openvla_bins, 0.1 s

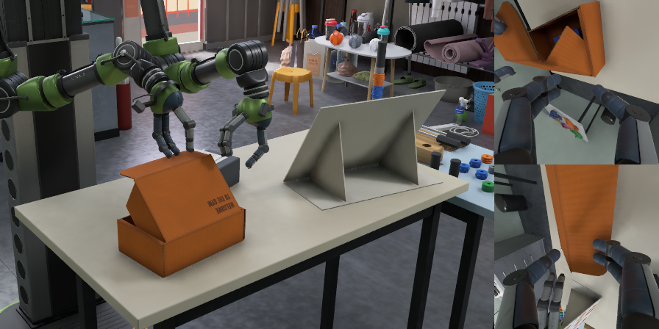R -152 -38 1504, 28 96 8, -67 14 73, 48, tips 0 -33 145, 12 32 147, -12 32 146. L -19 -20 1541, -33 91 -24, 78 41 48, 47, tips 0 33 145, 12 -32 146, -12 -32 146. Base. Camera 1555, 3 -92 -38

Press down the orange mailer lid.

128 128 128 128 128 128 98 128 128 128 128 128 128 128 128 128 128 144 117 133 132 141 95 128 128 128 128 128 128 128 128 128 128 128 128
